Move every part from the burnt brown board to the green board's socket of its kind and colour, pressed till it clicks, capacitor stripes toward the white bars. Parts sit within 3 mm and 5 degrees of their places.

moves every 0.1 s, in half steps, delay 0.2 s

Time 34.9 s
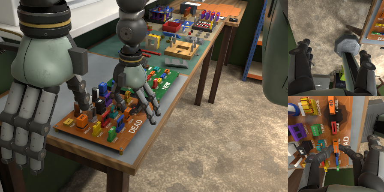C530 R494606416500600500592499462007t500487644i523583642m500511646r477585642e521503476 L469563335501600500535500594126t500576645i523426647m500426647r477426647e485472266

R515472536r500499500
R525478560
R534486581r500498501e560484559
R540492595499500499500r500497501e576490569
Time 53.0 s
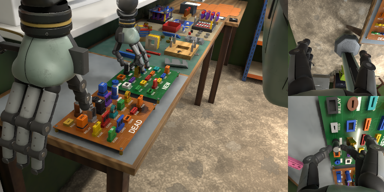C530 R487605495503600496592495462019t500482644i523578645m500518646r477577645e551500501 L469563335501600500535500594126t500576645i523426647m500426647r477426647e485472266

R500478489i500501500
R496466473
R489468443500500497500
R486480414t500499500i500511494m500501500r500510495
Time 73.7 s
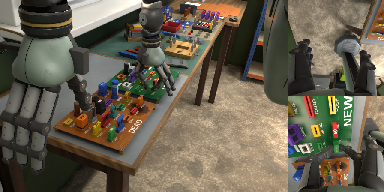C530 R510609460507600496592492462011t500486644i523577645m500514647r477581644e555502504 L469563335501600500535500594126t500576645i523426647m500426647r477426647e485472266

R501496499t500497500m500501499
R501492499t500497500
R499478490t500498500
R495464477t500500499
R481466449t500501500
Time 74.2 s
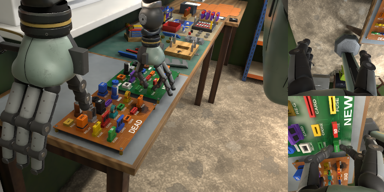C530 R510609460507600496592493462015t500484644i523577645m500516646r477581644e555502504 L469563335501600500535500594126t500576645i523426647m500426647r477426647e485472266

R470478420t500499501i500512493m500501501r500510494
R464490406t500498501i500517490r500512493e417494449
R463494402t500497501i500517490r500512492e416498442
R463496402i500512492m500501500r500509493e419500437
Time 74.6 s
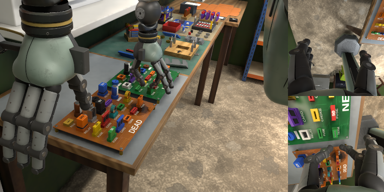C530 R507603452506600496592493462015t500484643i523578645m500516646r477582644e547499499 L469563335501600500535500594126t500576645i523426647m500426647r477426647e485472266

R463498402i500509493
R463500402i500506495r500506495
R464500401
R464498403i500502498
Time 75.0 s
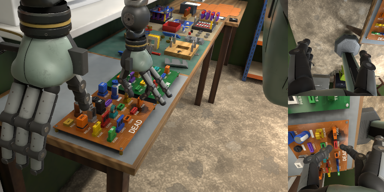C530 R498602428507600497592492462019t500481644i523598633m500518647r477593637e530499486 L469563335501600500535500594126t500576645i523426647m500426647r477426647e485472266

R464498403
R467502409r500504497e451506419
R470506420
R479514445r500504497
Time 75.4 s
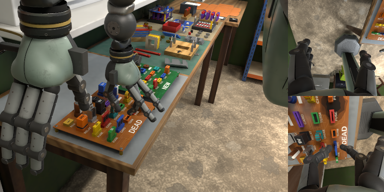C530 R490602407507600497592492462020t500481645i523602630m500518647r477595636e516501469 L469563335501600500535500594126t500576645i523426647m500426647r477426647e485472266

R489522469r500504496
R496524487r500504496
R500520497
hold
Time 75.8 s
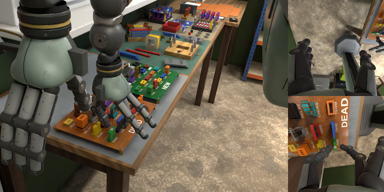C530 R485605394507600497592492462020t500481645i523602629m500518647r477599633e510504457 L469564335501600500535500594126t500576645i523426647m500426647r477426647e485472266

R503502500
hold
hold
hold
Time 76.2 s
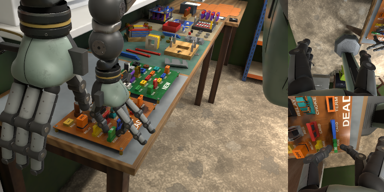C530 R484608393507600497592492462020t500481645i523602629m500518647r477598633e509506456 L469564335501600500535500594126t500576645i523426647m500426647r477426647e485472266

hold
R503498503
hold
R503498503
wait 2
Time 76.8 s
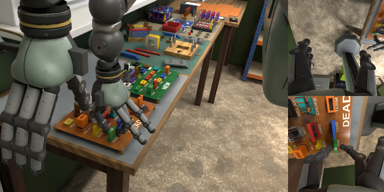C530 R485608394507600497592492462020t500481645i523602629m500518647r477598633e509506456 L469564335501600500535500594126t500576645i523426647m500426647r477426647e485472266

hold
R503500500499500499500t500503500m500496500r500505496
R501502501t500504500m500495500
Rm500495500
Rt500504501m500495500
R503498500t500504501m500495500
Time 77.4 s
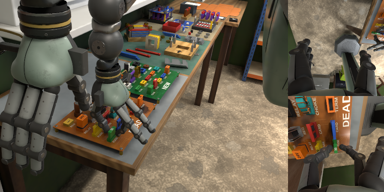C530 R485609394508600496592491462015t500483645i523602629m500515647r477600632e510506456 L469564335501600500535500594126t500576645i523426647m500426647r477426647e485472266

Rt500504500m500495500
Rt500506500m500495500
Rt500501500m500494500
Rt500507497i500499501m500489495r500500499
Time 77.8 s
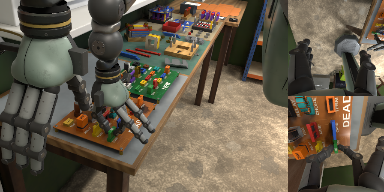C530 R485609394508600496592491462006t500487645i523602629m500510647r477602630e510506456 L469564335501600500535500594126t500576645i523426647m500426647r477426647e485472266

Rt500520489i500495504m500470481r500498502
Rt500531480i500494505m500457465r500495504
Rt500533477i500494505m500456461r500494505
Rt500533478i500494505m500455461r500493505
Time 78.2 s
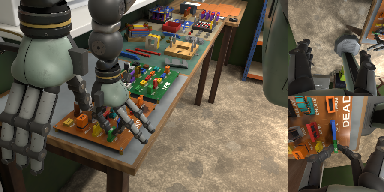C530 R485609394508600496592491462001t500488645i523601630m500507647r477599632e510506456 L469564335501600500535500594126t500576645i523426647m500426647r477426647e485472266

R503490500i500493505r500494505
R503486500t500532479i500493505r500495504
R501478501i500493504r500494504
R501470501i500493504r500497502
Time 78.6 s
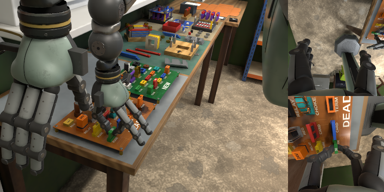C530 R485609394508600496592491462000t500490644i523594636m500507646r477593637e510506456 L469564335501600500535500594126t500576645i523426647m500426647r477426647e485472266

R501468501i500493504
R504474504i500493504r500503498
R504464513
R507456524e513454519
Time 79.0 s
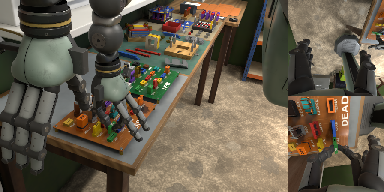C530 R484605394507600496592492462000t500490644i523586641m500507646r477586642e510503457 L469563335501600500535500594126t500576645i523426647m500426647r477426647e485472266

R513458554e525442537
R522464582e540452564
R526480601500500497500
R526492606499500496500
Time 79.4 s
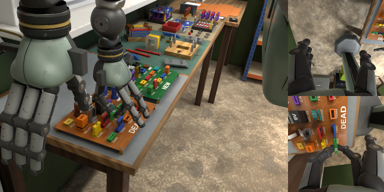C530 R486596400507600496592492462000t500490644i523580645m500507646r477587642e513495462 L469564335501600500535499594126t500576645i523426647m500426647r477426647e485472266

R526500606499500496500
R524500605499500496500
R526498604499500496500
R526498606e562494557
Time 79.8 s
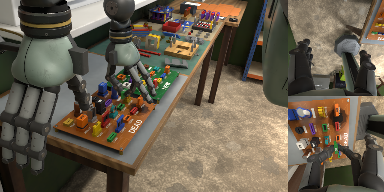C530 R491594422509599495592490462000t500490644i523580645m500507646r477587642e525491479 L469564335501600500535500594126t500576645i523426647m500426647r477426647e485472266

R527500605500500497500e559492549
R526504604500500497500e556498543
R524518596500500497500e549506536
R522532582e538526530
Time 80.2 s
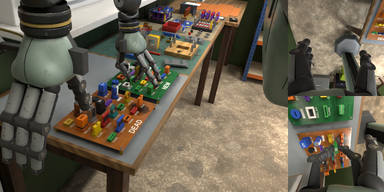C530 R496594444512599494592487462000t500490644i523580645m500507646r477587642e538490492 L469563335501600500535500594126t500576645i523426647m500426647r477426647e485472266

R515542558
R510546533
R504538513
R501524501
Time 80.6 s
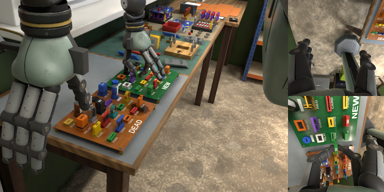C530 R499600462513599494591486462000t500490644i523580645m500507646r477587641e547495499 L469563335501600500535500594126t500576645i523426647m500426647r477426647e485472266

R501512499
hold
hold
hold
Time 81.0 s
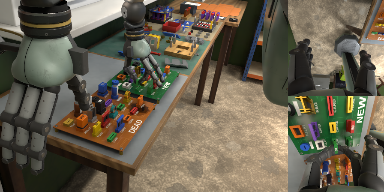C530 R500606464513599494591486462000t500490644i523580645m500507646r477587641e547498499 L469564335501600500535500594126t500576645i523426647m500426647r477426647e485472266

hold
hold
R500498497
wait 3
R503500500
